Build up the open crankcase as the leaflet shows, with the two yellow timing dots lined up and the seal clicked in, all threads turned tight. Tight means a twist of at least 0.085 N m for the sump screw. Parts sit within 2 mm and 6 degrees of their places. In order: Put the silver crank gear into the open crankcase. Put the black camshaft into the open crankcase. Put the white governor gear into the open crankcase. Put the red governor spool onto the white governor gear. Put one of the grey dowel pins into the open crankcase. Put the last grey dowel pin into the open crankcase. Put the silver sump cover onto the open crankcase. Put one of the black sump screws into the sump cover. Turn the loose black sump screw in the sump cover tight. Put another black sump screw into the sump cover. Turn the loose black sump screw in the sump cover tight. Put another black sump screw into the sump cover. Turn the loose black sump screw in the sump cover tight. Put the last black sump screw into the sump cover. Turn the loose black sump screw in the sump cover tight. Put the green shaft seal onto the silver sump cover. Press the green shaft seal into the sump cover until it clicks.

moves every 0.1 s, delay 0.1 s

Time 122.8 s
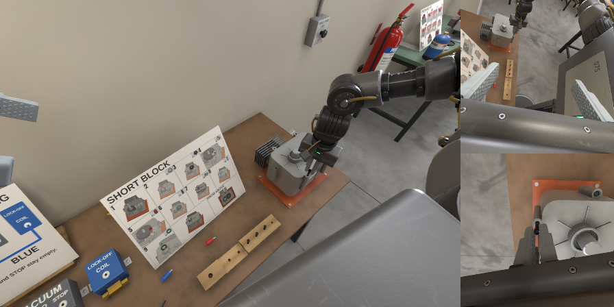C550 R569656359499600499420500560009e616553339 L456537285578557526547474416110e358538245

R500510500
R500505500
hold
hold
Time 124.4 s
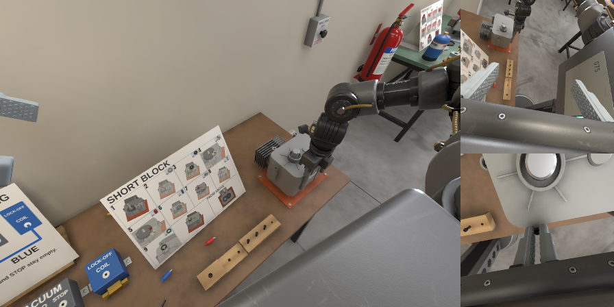C550 R569661359499600501584500555009e616558338 L456537285578556526547474416110e358538246

R500501500499561500500
R500501500500560500500e500502500
R500501500500561500500
R500501500500560500500
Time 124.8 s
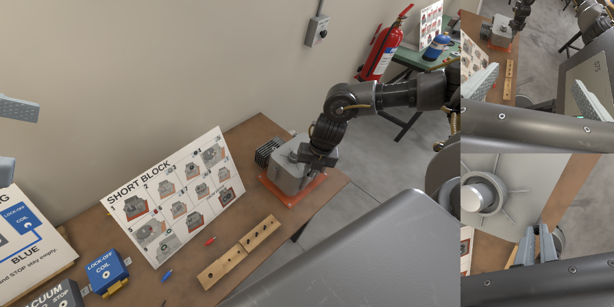C550 R569661359500600501595500467009e616559338 L456537285578556526547474416110e358538245

R500501499499560500500
R500501499499560501500e498501501
R500501499499559500500
R500501500499560500500
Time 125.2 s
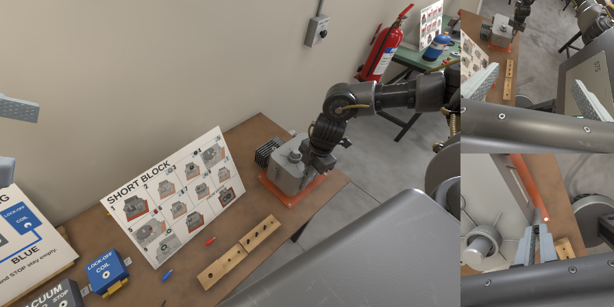C550 R569661359500600500533500406009e616560338 L456537285578557526547474416110e358538245

R500501500499560500500
R500501500500560500500
R500501500500560500500e501502499
R500501500499560501500
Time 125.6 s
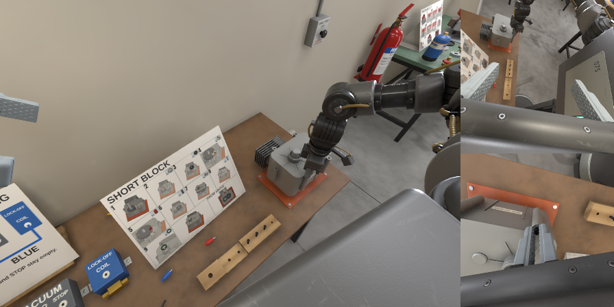C550 R569661360501600500447500415009e616561338 L456537285578556526547474416110e358538246

R500501500499560501500
R500501500500560500500e501502499
R500501500500556500510
R500501500499535500508
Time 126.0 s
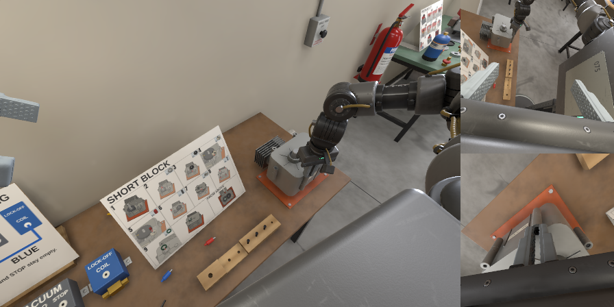C550 R569661360500600499401500489009e617562337 L456537285578556526547474416110e358538246

hold
R500500500500502500500
R500499499501496500500
R500499499501475500500
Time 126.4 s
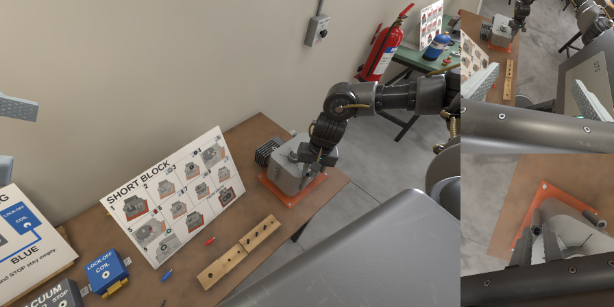C550 R569661359499600499402500520017e617562337 L456536285578557526547474416110e358537245

R500499500500452500500e498497502
R500500500500442500500
R500500500500440500500
R500500499500440500500e498497502
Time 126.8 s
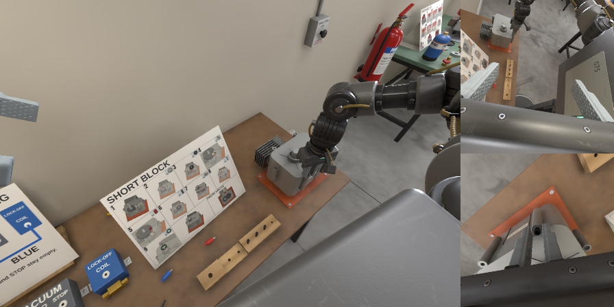C550 R569661359500600499407500463017e617561337 L456537285578557526547474416110e358538245

R500500500501440500500
R500500500501440500500
R500500500500441500500
R500500500500441500500e498496502
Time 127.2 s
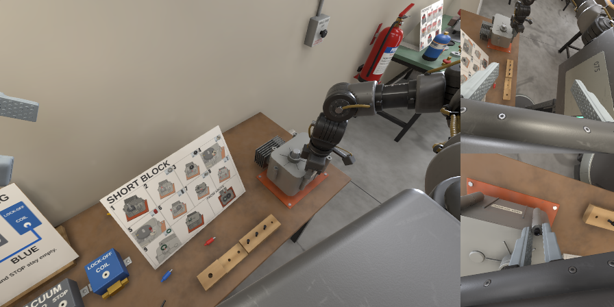C550 R569661359500600500472500404017e616561338 L456536285578557526547474416110e358537245

R500500500501440500500
R500500500501440500500
R500500500501440500500
R500500500501441500500e499496501
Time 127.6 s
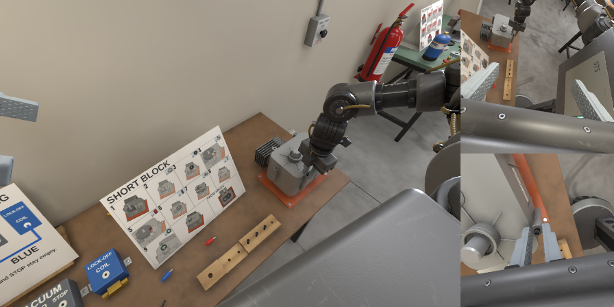C550 R569661359500600500558500418017e616559338 L456536285578557526547474416110e358537245

R500500500500440500500
R500499500500440500500
R500500500501441500500
R500500500501440500500e499496501
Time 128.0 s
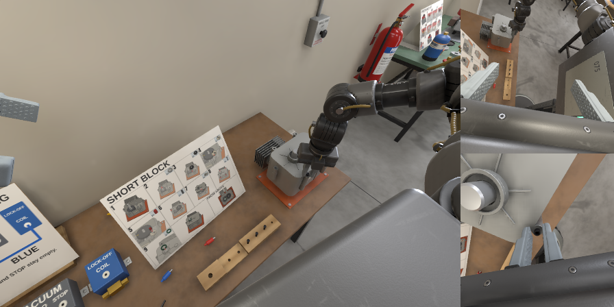C550 R569661359500600500600500494017e616558338 L456537285578557526547474416110e358538245

R500500499501440500500
R499499500501440500500
R500500500500440500500
R500500500500440500500e498495502
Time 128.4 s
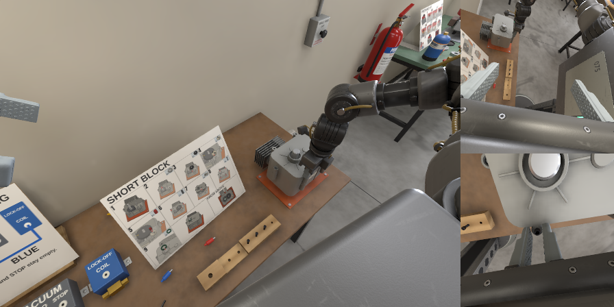C550 R569661359499600501567500574017e616557338 L456537285578557526547474416110e358538245

R500500500500440500500
R500499500501440500500
R500500499501444500483
R500500499500465500500
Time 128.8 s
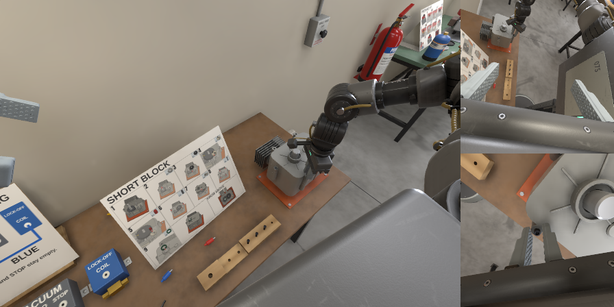C550 R569661359499600500483500599017e615556339 L456537285578556526547474416110e358538245

hold
hold
R500500500500500500500
hold
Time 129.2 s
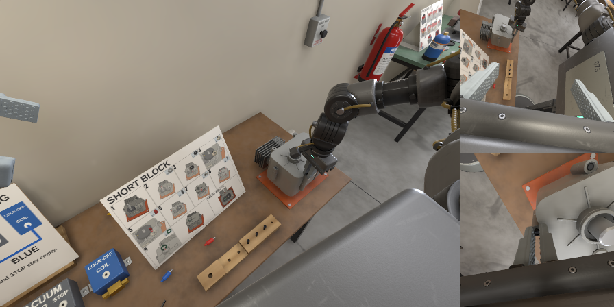C550 R569661359499600500454500589009e615556339 L456537285578556526547474416110e358538245

R500500500500504500500
R500500500500525500500
R500500500500548500500
R501500500500558500500e502499499
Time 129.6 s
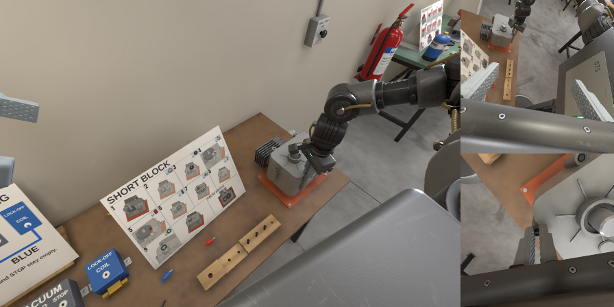C550 R569661359499600500478500598009e615556339 L456537285578557526547474416110e358538245

R501500500499559500500
R501500500499560500500
R501500499500560500500
R501500499500560500500
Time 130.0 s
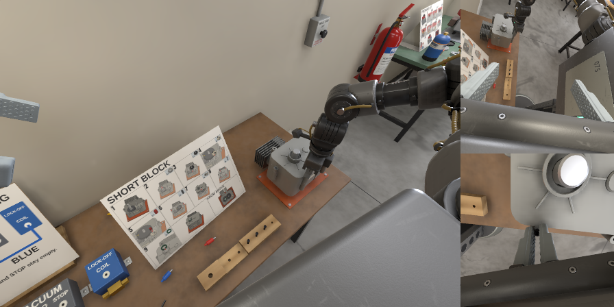C550 R569661359499600501562500579009e616557339 L456537285578556526547474416110e358538245

R500500499499560500500
R500500499499560500500e499501501
R500500499499561500500
R500500499499560500500
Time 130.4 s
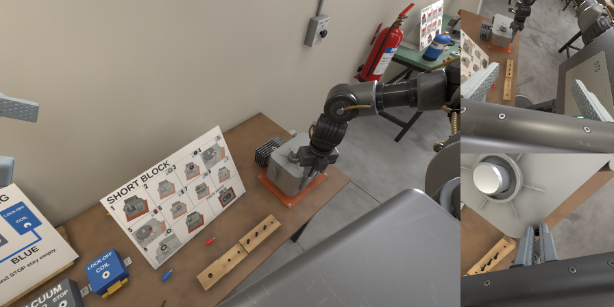C550 R569661359500600501600500500009e616558338 L456537285578557526547474416110e358538245

R500500499499560500500e500502500
R500500499499560500500
R500500499500560500500
R500500499500560500500e500501500
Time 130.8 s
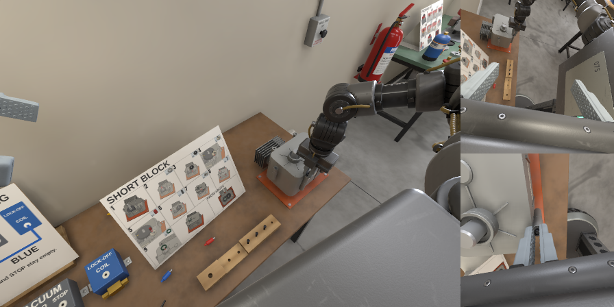C550 R569661359500600500562500422009e616559338 L456537285578557526547474416110e358538245

R500500499499560500500
R500500499499560500500
R499500499499560500500
R499500499500559501500e499501500
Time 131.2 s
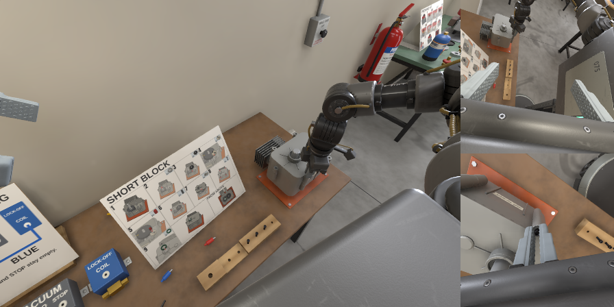C550 R569661359501600500478500402009e616560338 L456537285578557526547474416110e358538245

R499500500500560501500
R499500500499560501500
R500500500499560500500
R500500500499560500500
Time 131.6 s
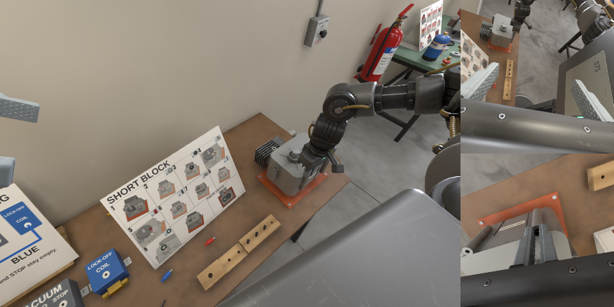C550 R569662359500600499410499457009e616562338 L456537285578557526547474416110e358538245

R500500500500556500510e501501499
R500500500500535500508
R500500500500512500500
R500500500500502500500
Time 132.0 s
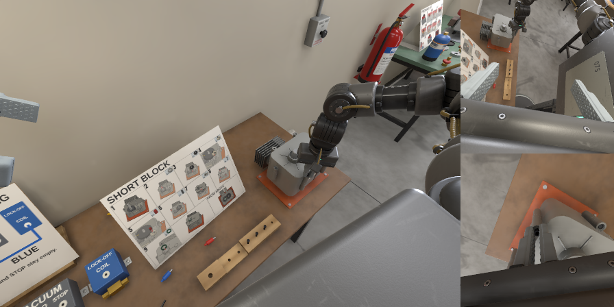C550 R569661359499600499402500520016e617562337 L456537285578556526547474416110e358538245

hold
hold
hold
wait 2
R500500500500475500500
